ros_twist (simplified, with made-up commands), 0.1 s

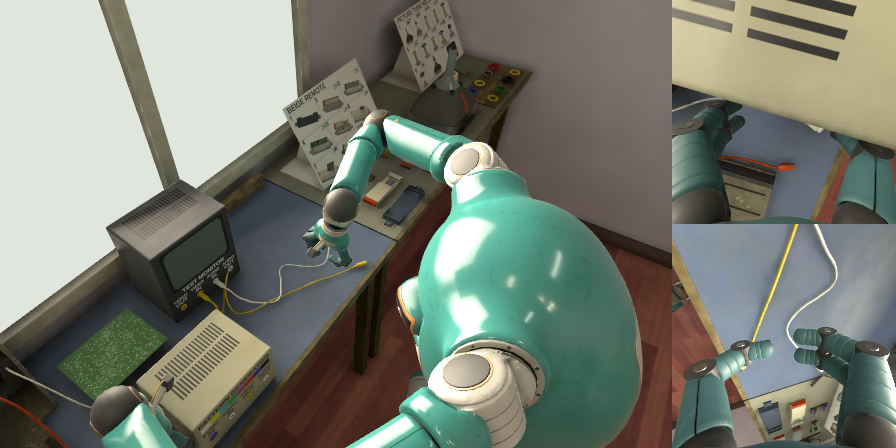R 383 -217 78, 21 -21 -95, 88 -38 28, 19, tips 0 -19 129, 12 17 130, -12 18 130. L 589 259 57, 8 -24 -97, -97 21 -13, 90, tips 0 54 146, 12 -53 147, -12 -53 147. Base. Camera 194 535 967, 15 -69 -71, -98 -21 0

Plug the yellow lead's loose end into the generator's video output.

right_twist: {linear: {x: -0.138, y: -0.088, z: -0.086}, angular: {x: 0.33, y: 0.34, z: -1.18}}
right_gripper: {position: 0.020}
right_thumb: {thumb_x: 0.000, thumb_y: 0.000, thumb_z: 0.000}
right_index: {index_x: 0.000, index_y: 0.000, index_z: 0.000}
right_middle: {middle_x: 0.000, middle_y: 0.000, middle_z: 0.000}
left_twist: {linear: {x: 0.000, y: 0.000, z: 0.000}, angular: {x: 0.00, y: 0.00, z: 0.00}}
left_gripper: {position: 0.091}
left_thumb: {thumb_x: 0.000, thumb_y: 0.000, thumb_z: 0.000}
left_index: {index_x: 0.000, index_y: 0.000, index_z: 0.000}
left_middle: {middle_x: 0.000, middle_y: 0.000, middle_z: 0.000}
cmd_vel: {linear: {x: 0.000, y: 0.000}, angular: {z: 0.00}}
